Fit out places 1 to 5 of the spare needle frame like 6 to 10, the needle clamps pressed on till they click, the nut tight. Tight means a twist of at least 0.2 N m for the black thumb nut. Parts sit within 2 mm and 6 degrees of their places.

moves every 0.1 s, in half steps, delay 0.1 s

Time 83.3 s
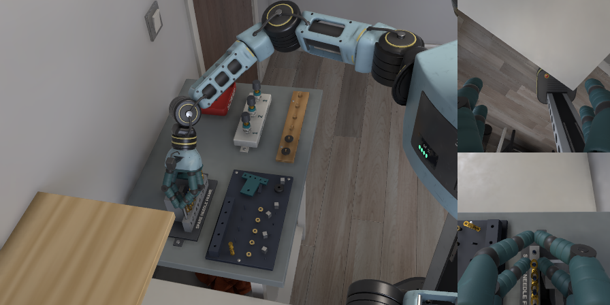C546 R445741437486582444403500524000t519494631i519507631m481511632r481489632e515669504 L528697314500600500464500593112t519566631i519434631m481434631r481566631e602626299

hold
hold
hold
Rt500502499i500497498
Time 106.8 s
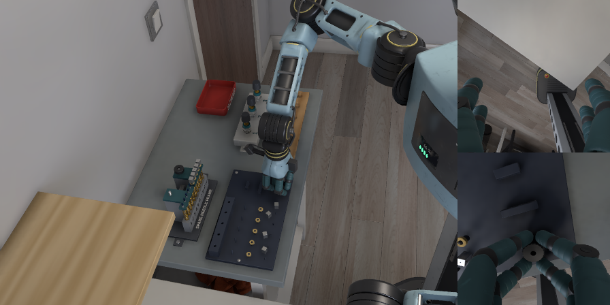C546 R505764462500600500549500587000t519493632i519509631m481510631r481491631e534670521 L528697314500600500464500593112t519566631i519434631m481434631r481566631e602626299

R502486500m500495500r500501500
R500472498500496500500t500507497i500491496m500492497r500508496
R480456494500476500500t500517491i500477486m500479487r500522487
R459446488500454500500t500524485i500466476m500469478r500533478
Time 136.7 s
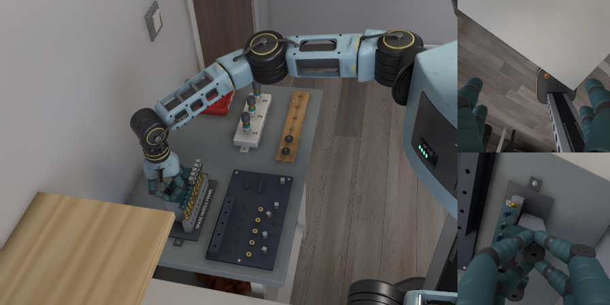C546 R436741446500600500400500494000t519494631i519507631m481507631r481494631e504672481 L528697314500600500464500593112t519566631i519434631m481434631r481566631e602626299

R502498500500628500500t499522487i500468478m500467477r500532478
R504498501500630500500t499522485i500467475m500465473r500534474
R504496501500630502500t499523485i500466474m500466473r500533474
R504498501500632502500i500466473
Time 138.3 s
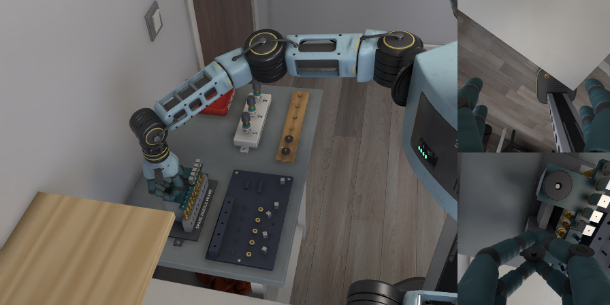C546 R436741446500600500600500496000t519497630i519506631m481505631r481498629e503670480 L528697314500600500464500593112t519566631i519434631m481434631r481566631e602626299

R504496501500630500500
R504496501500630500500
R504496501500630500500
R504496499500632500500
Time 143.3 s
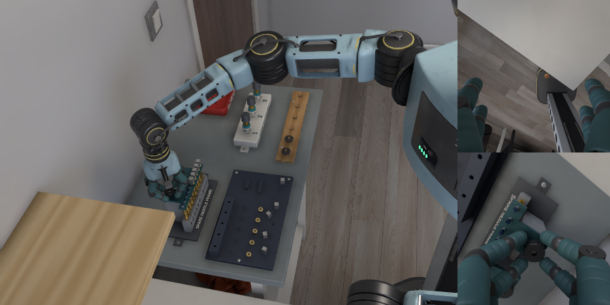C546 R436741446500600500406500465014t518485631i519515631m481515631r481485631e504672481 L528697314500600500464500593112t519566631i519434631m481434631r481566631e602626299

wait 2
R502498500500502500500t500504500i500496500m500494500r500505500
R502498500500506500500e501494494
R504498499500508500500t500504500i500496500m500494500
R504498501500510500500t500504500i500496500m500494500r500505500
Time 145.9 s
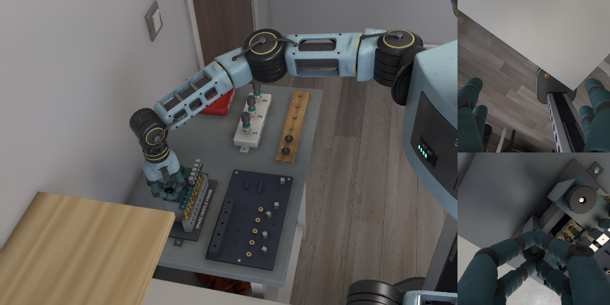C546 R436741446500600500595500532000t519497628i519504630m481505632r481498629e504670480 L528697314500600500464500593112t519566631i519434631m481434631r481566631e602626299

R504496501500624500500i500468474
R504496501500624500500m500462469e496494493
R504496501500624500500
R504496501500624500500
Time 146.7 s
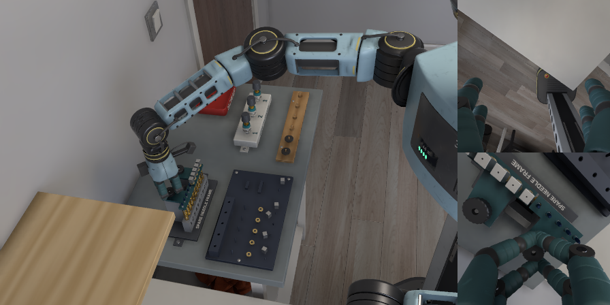C546 R436741446500600500538500407000t519498628i519505630m481507633r481500628e503669480 L528697314500600500464500593112t519566631i519434631m481434631r481566631e602627299

hold
Rt499517490i500470479m500464473r500525482
Rt499519488i500467475m500461469r500528478
Rt499520488i500466474m500460469r500529478
Rt500511493i500476483m500471479r500518487
Rt500493500i500499496m500495493r500496499
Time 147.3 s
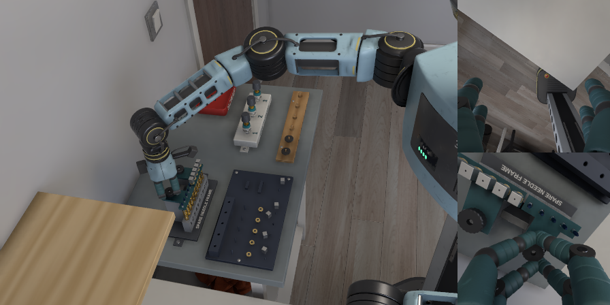C546 R436741446500600500528500404000t519497628i519506631m481508633r481500628e503669480 L528697314500600500464500593112t519566631i519434631m481434631r481566631e602627299

Rt500481503i500516500m500514498r500478503
Rt500481503i500518501m500516499r500477504
Rt500486502i500517502r500479503
R502498502i500508501r500489501
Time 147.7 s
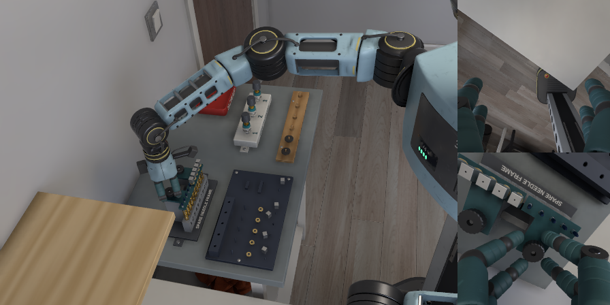C546 R436741446500600500528500404024t519479631i519519631m481519631r481482630e504669480 L528697314500600500464500593112t519566631i519434631m481434631r481566631e602627299

Rr500496500
R502500500500498500500
R500498498500480500500
R495498497500458500500
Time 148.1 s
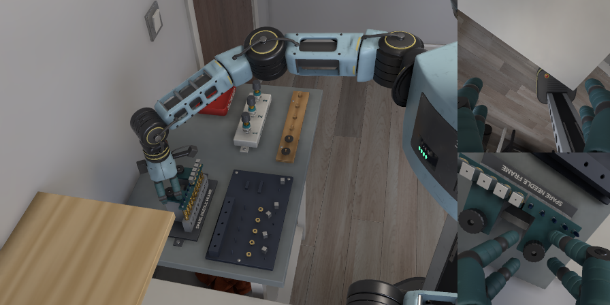C546 R436741446500600500530500404032t519476631i519524631m481524631r481475631e504669480 L528697314500600500464500593112t519566631i519434631m481434631r481566631e602627299

R495498493500438500500
R494500491500428500500
R496500489500426500500
R497500486500426500500
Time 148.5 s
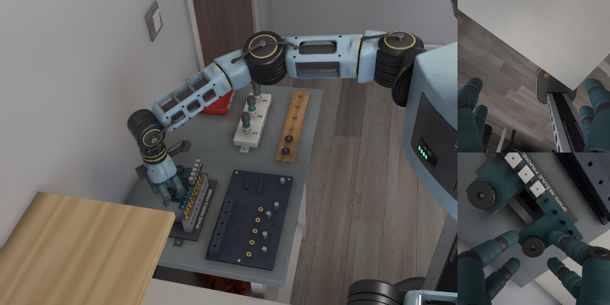C546 R435741445500600500563499422032t519476631i519524631m481524631r481475631e503670478 L528697314500600500464500593112t519566631i519434631m481434631r481566631e602627299

R501498485500428502500
R504498487500436502500
R504498491500458502500
hold
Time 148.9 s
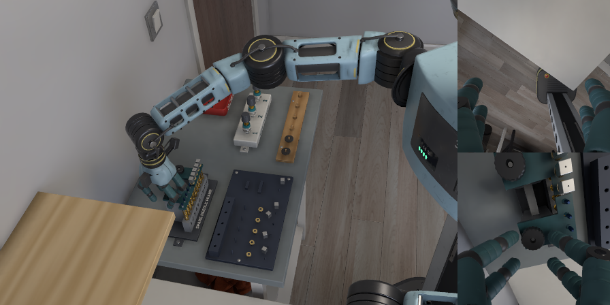C546 R434741442500600500590500455032t519476631i519524631m481524631r481475631e502671475 L528697314500600500464500593112t519566631i519434631m481434631r481566631e602627299

hold
hold
Rt500505500i500495500m500495500r500504500
hold
Rt500505500i500495500m500495500r500504500
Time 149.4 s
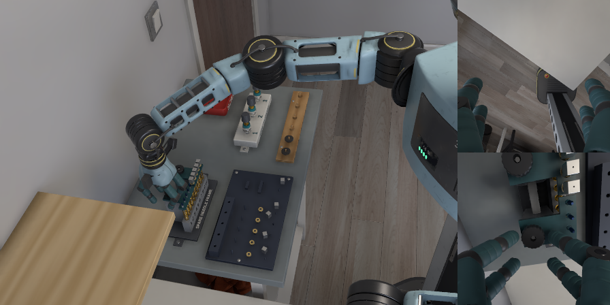C546 R434741442500600500591500460030t519477631i519523631m481524631r481476631e502671475 L528697314500600500464500593112t519566631i519434631m481434631r481566631e602627299

Rt500505500i500495500m500495500r500504500
Rt500499500i500495500m500495500r500504500
Rt500499500i500500499m500495500r500504500
Rm500495500r500504501
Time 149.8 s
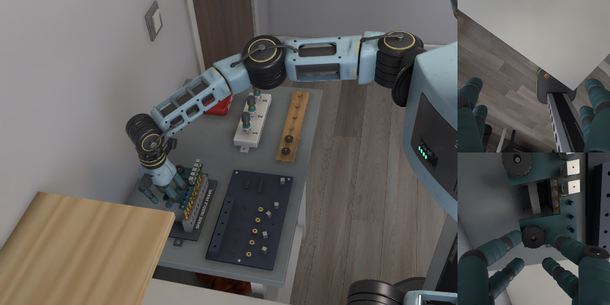C546 R434741442500600500591500459023t519480631i519519632m481517631r481481631e502671475 L528697314500600500464500593112t519566631i519434631m481434631r481566631e602627299

Rm500495500r500504501
Rm500495500r500505500
Rm500495500r500506500
Ri500501501m500495500r500506500
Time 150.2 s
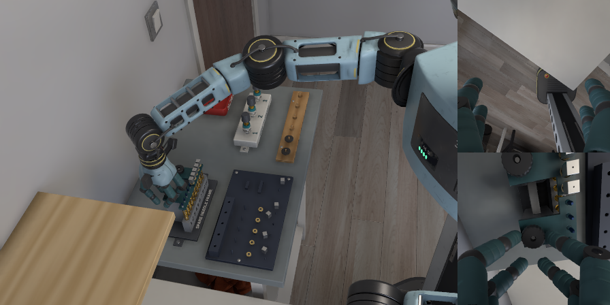C546 R434741442500600500591500459025t519479631i519520631m481512631r481486631e502671475 L528697314500600500464500593112t519566631i519434631m481434631r481566631e602627299

Rm500495500r500505500
Rm500495500r500506500
Rt500505498i500493498m500494497r500507497
Rt500516494i500477490m500480488r500521488
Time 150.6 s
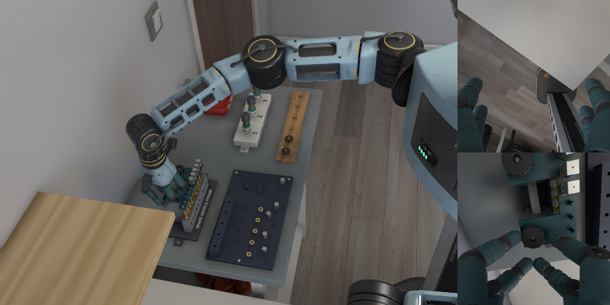C546 R434741442500600500591500459026t519479631i519521631m481506631r481492632e502671475 L528697314500600500464500593112t519566631i519434631m481434631r481566631e602627299

Rt500525489i500464481m500468477r500533477
R504498501500502500500t500526487i500462477m500465473r500535473
R502498502500518500500m500466473
R499498504500534500500
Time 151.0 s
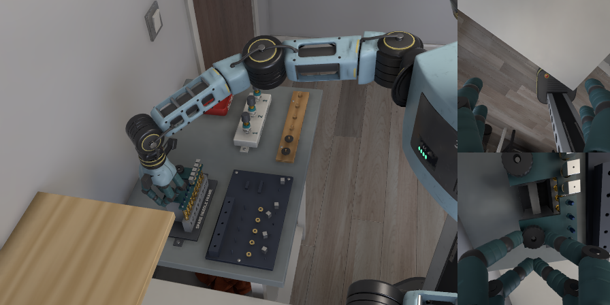C546 R434741442500600500591500459019t519483630i519517630m481504630r481495630e502671475 L528697314500600500464500593112t519566631i519434631m481434631r481566631e602627299

R497498505500546500500
R497498507500552500500
R497498507500552500500
R499498506500550500500
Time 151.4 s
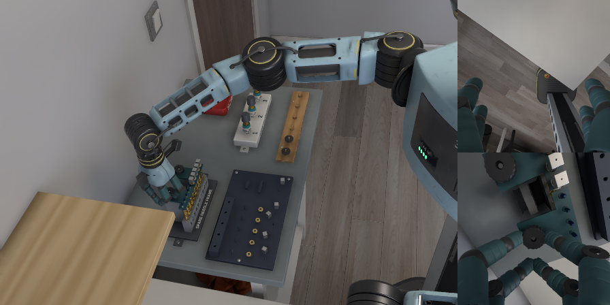C546 R433742442500600500578500438018t519483630i519517630m481504630r481495630e502671474 L528697314500600500464500593112t519566631i519434631m481434631r481566631e602627299

R501498504500534500500
hold
hold
hold
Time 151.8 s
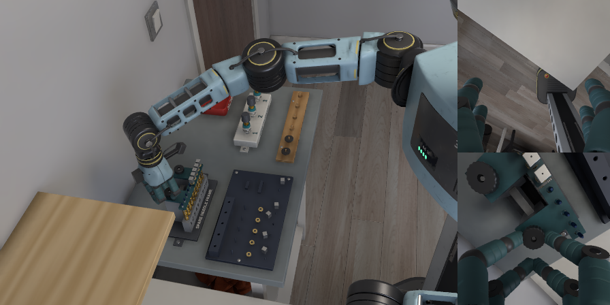C546 R433742443500600500562499422018t519483630i519517630m481504630r481495630e502671473 L528697314500600500464500593112t519566631i519434631m481434631r481566631e602627299

R503498504500516500500
R501496506500532500500
R501498506500544500500
R502498508500548502500
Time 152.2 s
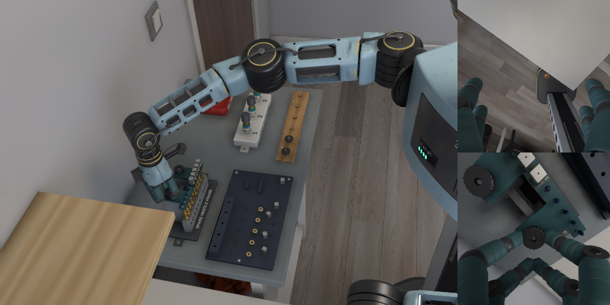C546 R432742443500600500556499417018t519483630i519517630m481504630r481495630e502672473 L528697314500600500464500593112t519566631i519434631m481434631r481566631e602627299

R502498508500548502500
R502496508500544500500
R503498505500530500500
hold
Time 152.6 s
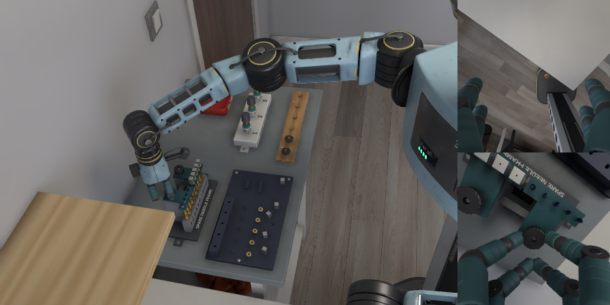C546 R432741445500600500530500405019t518483630i519517630m481504630r481495630e502671473 L528697314500600500464500593112t519566631i519434631m481434631r481566631e602627299

hold
hold
R502498502500514500500
R503498504500526500500
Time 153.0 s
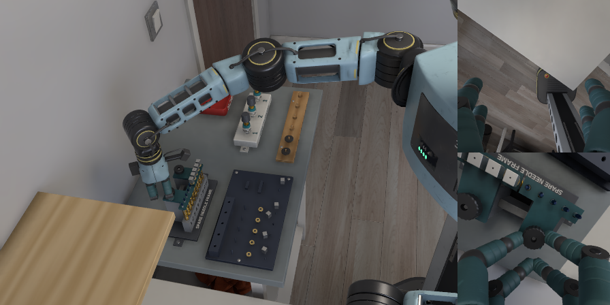C546 R432742445500600500524500403019t518483630i519517630m481504630r481495630e502671474 L528697314500600500464500593112t519566631i519434631m481434631r481566631e602627299

R503498505500532500500
R503498505500532500500
R503498504500524500500
hold
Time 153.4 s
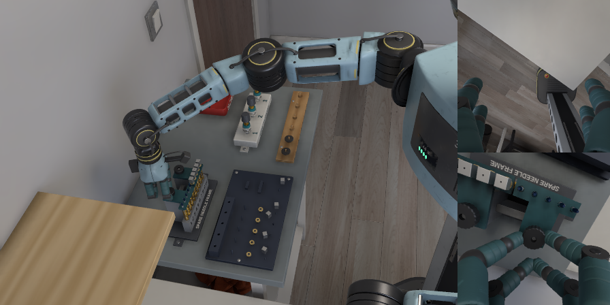C546 R432742446500600500508500400019t518483630i519517630m481504630r481495630e502672473 L528697314500600500464500593112t519566631i519434631m481434631r481566631e602627299

hold
hold
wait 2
R504496501
R506496499i499463477e499492494
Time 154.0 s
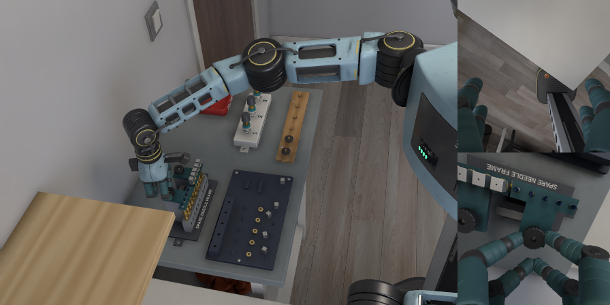C546 R432742446500600500503500400019t518483630i519517630m481504630r481495630e502672473 L528697314500600500464500593112t519566631i519434631m481434631r481566631e602627299

Ri499463477
Ri499463477
Ri498463477
Ri498463477
Ri498463477
Rt501513495i499479491m500481489r500519489
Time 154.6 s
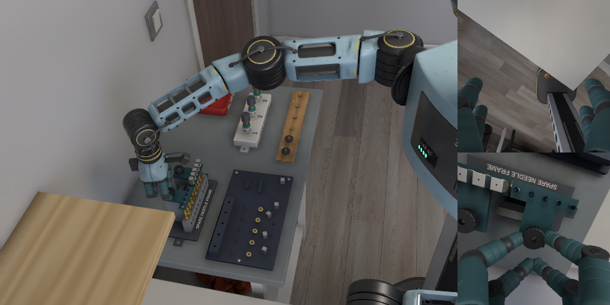C546 R432741446500600500504500400019t518483630i519517630m481504630r481494630e502670474 L528697314500600500464500593112t519566631i519434631m481434631r481566631e602626299

Rt500501500i500501500m500501500r500501500
R504494499t500498500i500502500m500502500r500498500
R504494501t500496500i500504500m500504500r500496500
R504486499t500492500i500508500m500513500r500486500
R504474501t501491500m500516500r500485500
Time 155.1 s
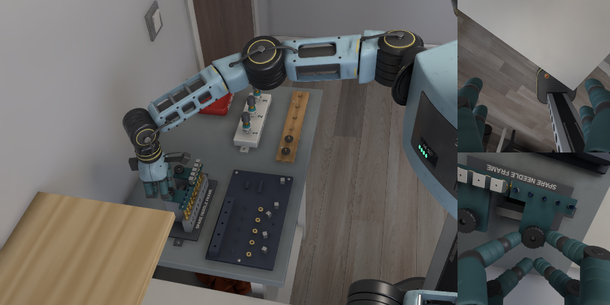C546 R432741446500600499503499400026t518478630i519521631m481508630r481491631e502670474 L528697314500600500464500593112t519566631i519434631m481434631r481566631e602626299

R510464500502488498500t501496500i500502500m500514500r500487500
R522458496501464496500t501502500m500508500
R537466491503438493500
R547480491502420491500
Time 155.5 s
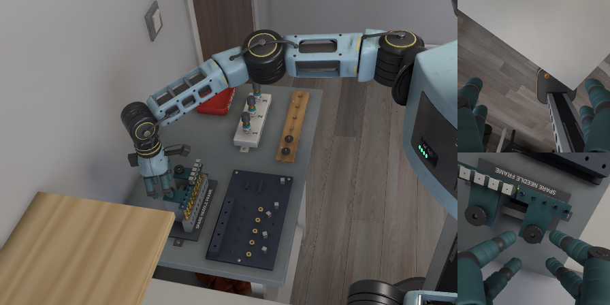C546 R434735445502600500516500401035t519474630i519525631m481523631r481477631e502667475 L528697314500600500464500593112t519566631i519434631m481434631r481566631e602626299

R553492492504412489500
R554498493506408489500
R556500495508408488500
R556500495508408490500
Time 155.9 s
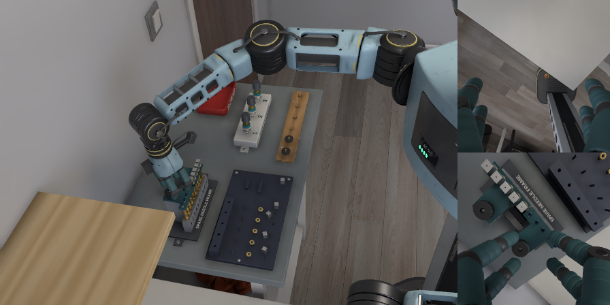C546 R443733444506600506565500424033t519476630i519524631m481524631r481476631e504665481 L528697314500600500464500593112t519566631i519434631m481434631r481566631e602626299

R556500497511408492500
R555498499511406494500
R553500502511406496500
R552504504512408498500
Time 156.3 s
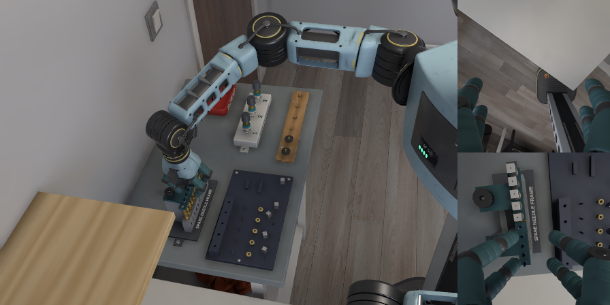C546 R452733443504599516596501473033t519476630i519524631m481524631r481476631e505664486 L528697314500600500464500593112t519566631i519434631m481434631r481566631e602626299

R548510505512408500500e511490526
R544516506512408500500e514488528
R542520508511408502500
R542520508511408504500
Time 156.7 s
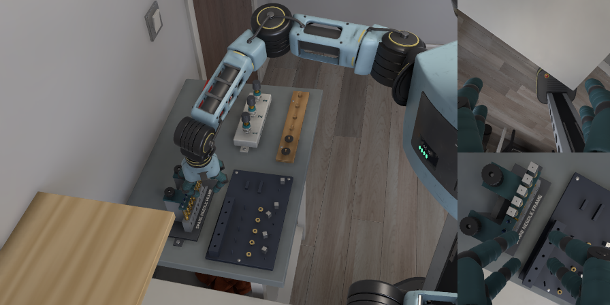C546 R460736444492597522595500531033t519476630i519524631m481524631r481476631e508662491 L528697314500600500464500593112t519566631i519434631m481434631r481566631e602626299

R540520506509408506500
R538520505509408506500
R536520505507408507500
R536520505506408509500
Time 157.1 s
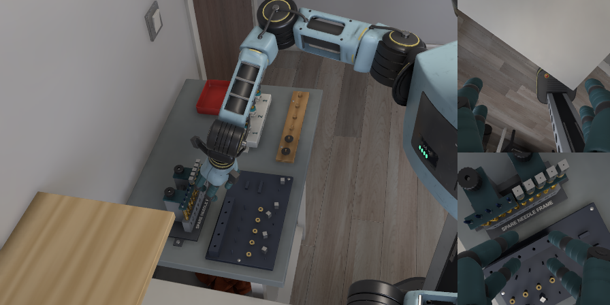C546 R467739445476595519562500578033t519476630i519524631m481524631r481476631e512662499 L528697314500600500464500593112t519566631i519434631m481434631r481566631e602626299

R536520505504408511500
R533520504502408512500
R533520502500408512500
R533518500500406510500
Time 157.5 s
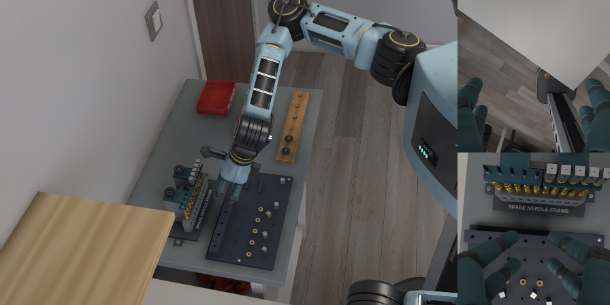C546 R472743445463593503509500600033t519476630i519524631m481524631r481476631e519665509 L528697314500600500464500593112t519566631i519434631m481434631r481566631e602626299

R535518499498406511500
R534518497496406511500
R536520497494408511500
R536518497492408510500
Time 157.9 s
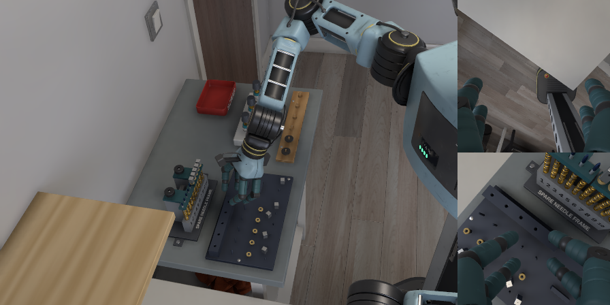C546 R478747445462590479452500588033t519476630i519524631m481524631r481476631e530668519 L528697314500600500464500593112t519566631i519434631m481434631r481566631e602626299

R536518497489406508500
R536518497489406508500
R536518497489406506500
R538518497489408504500
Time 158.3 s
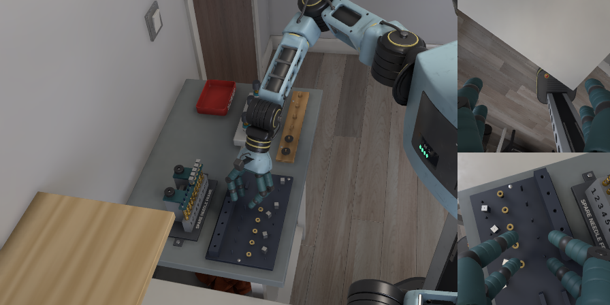C546 R485750443476586455411500546033t519476630i519524631m481524631r481476631e538670524 L528697314500600500464500593112t519566631i519434631m481434631r481566631e602626299

R536520495488414502500
R532524496488426502500
R524522495492446502500
R514512497496470501500
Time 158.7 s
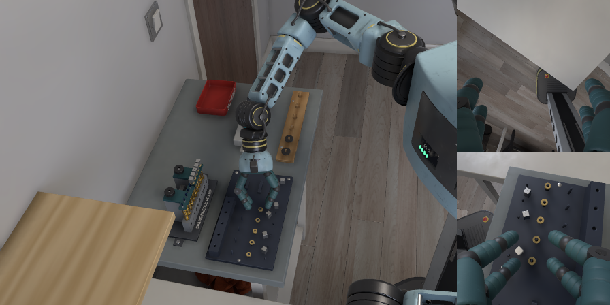C546 R491754442501583444400500498033t519476630i519524631m481524631r481476631e536670523 L528697314500600500464500593112t519566631i519434631m481434631r481566631e602626299

hold
hold
hold
hold
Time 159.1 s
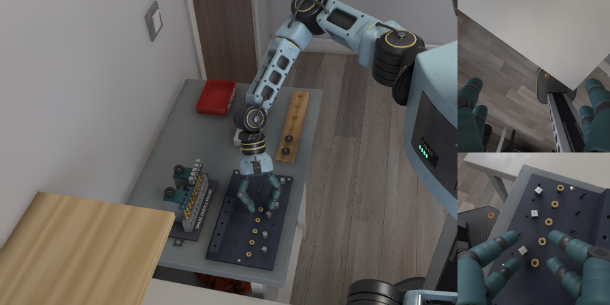C546 R493755442506582443401499489033t519476630i519524631m481524631r481476631e534671522 L528697314500600500464500593112t519566631i519434631m481434631r481566631e602626299

R502504500t500504500i500496500m500496500r500505500
R500508500
R502512500i500496500m500496500
R502512502t500504500i500496500m500496500r500504500
R502512502i500496500
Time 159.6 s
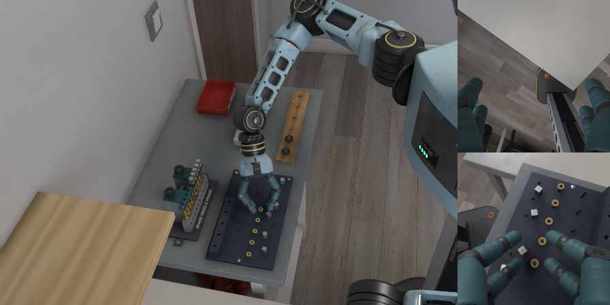C546 R492757442506582443401500489026t519479630i519521631m481520631r481480631e533671521 L528697314500600500464500593112t519566631i519434631m481434631r481566631e602626299

R502514500t500501500i500496499m500497499r500504499
R502518500t500509497i500484494m500484494r500516494
R502520500t500503499i500494498m500494498r500506498
R502514500t500510497i500485494m500485494r500515494
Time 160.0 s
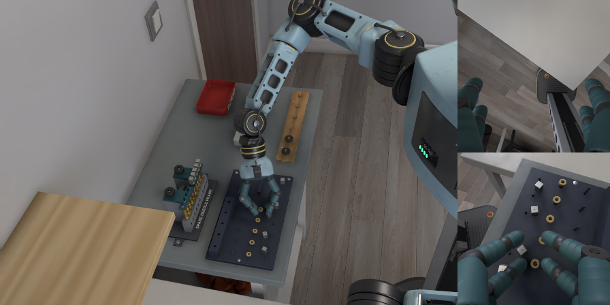C546 R492760442506582443401500489015t519484630i519514629m481514629r481486630e532671520 L528697314500600500464500593112t519566631i519434631m481434631r481566631e602626299

Rt500496502i500508503m500508503r500492503
R502504502i500509504m500510505r500490504
Rm500513505r500487504
Rm500509504r500493503
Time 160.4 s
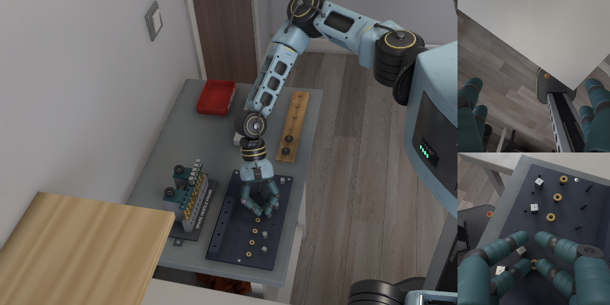C546 R492761442506582443401499489011t519485630i519512629m481513629r481487630e531672520 L528697314500600500464500593112t519566631i519434631m481434631r481566631e602626299

Rm500502501r500499501
Rm500498499
Rt500504500i500495500m500492499r500507499
Rr500507499
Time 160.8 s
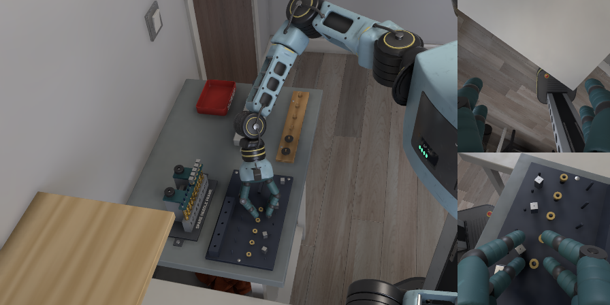C546 R492762442506582443401500489018t519483631i519517631m481519632r481482632e531672520 L528697314500600500464500593112t519566631i519434631m481434631r481566631e602626299

Rt500504500i500495499m500494499r500507499
Rt500504501i500495500m500494500r500506500
Rt500504500i500495500m500499500r500503500
Rt500505500r500500499
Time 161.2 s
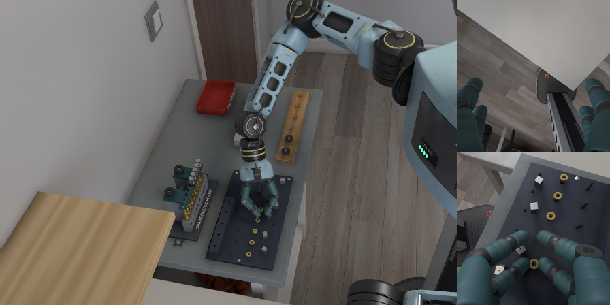C546 R492762442506582443401500489007t519488631i519511631m481513632r481488631e531672520 L528697314500600500464500593112t519566631i519434631m481434631r481566631e602626299

Rt500506500i500495500r500500499
Ri500496500
R502490500t500501499i500497499m500494498r500506499
R502474500t500501498i500496497m500492497r500507498
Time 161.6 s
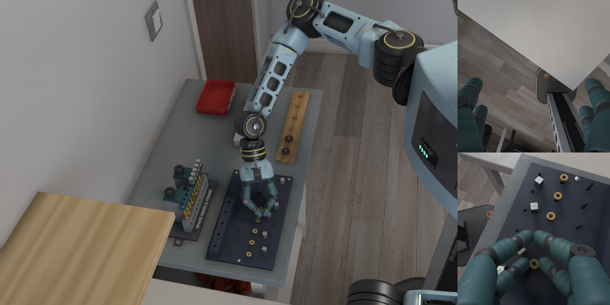C546 R492762442506582443401500489000t519493632i519507632m481513632r481487631e531672520 L528697314500600500464500593112t519566631i519434631m481434631r481566631e602626299

R492456500500502500500
R470438504500508500500
R442430507500514500500m500494498
R414424509500520500500i500497499
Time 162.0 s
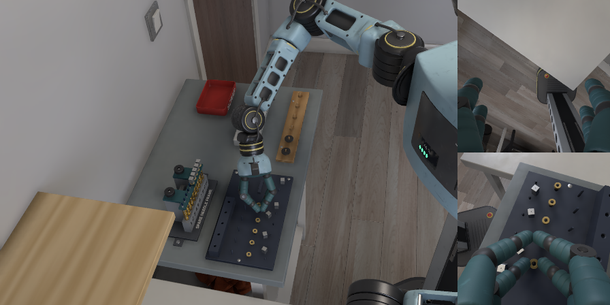C546 R490755443505582443400500491000t519493630i519506630m481512631r481488631e534671521 L528697314500600500464500593112t519566631i519434631m481434631r481566631e602626299

R396426510500524500500
R388424512500528500500
R386430512500528500500
R387440514500528500500
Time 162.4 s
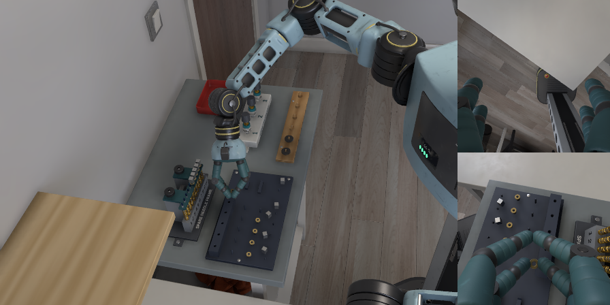C546 R472742444497582443400500505000t519493630i519506630m481512631r481489631e531669520 L528697314500600500464500593112t519566631i519434631m481434631r481566631e602626299

R394460513500524502500
R409486512500522502500
R436502508500516502500
R467506507
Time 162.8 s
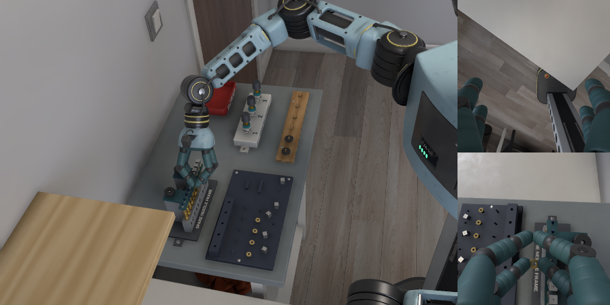C546 R453734447489582444402501520000t519493630i519506630m481512631r481489631e523667514 L528697314500600500464500593112t519566631i519434631m481434631r481566631e602626299

hold
hold
hold
hold
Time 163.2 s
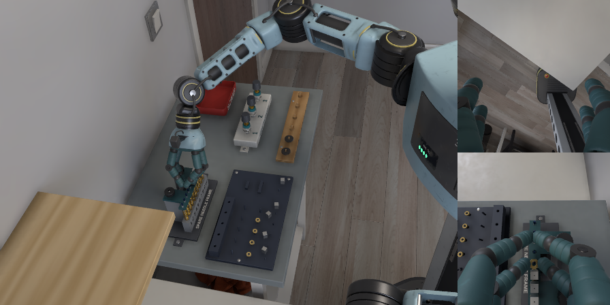C546 R448735448486582445403500524000t519493630i519506630m481512631r481489631e522668512 L528697314500600500464500593112t519566631i519434631m481434631r481566631e602626299

hold
R502508500
R502516500
R502522502
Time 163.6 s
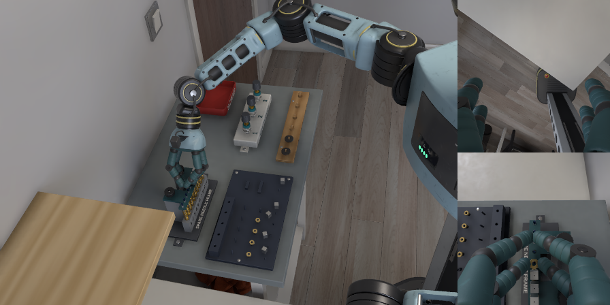C546 R448735448486582445403500524000t519493630i519506630m481512631r481489631e521668512 L528697314500600500464500593112t519566631i519434631m481434631r481566631e602626299

R502522502
hold
hold
R504500499
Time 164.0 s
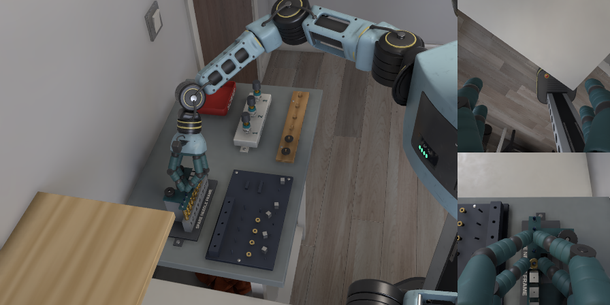C546 R448739448486582445403500524000t519493630i519506630m481512631r481489631e521669511 L528697314500600500464500593112t519566631i519434631m481434631r481566631e602626299

hold
hold
hold
R502498500
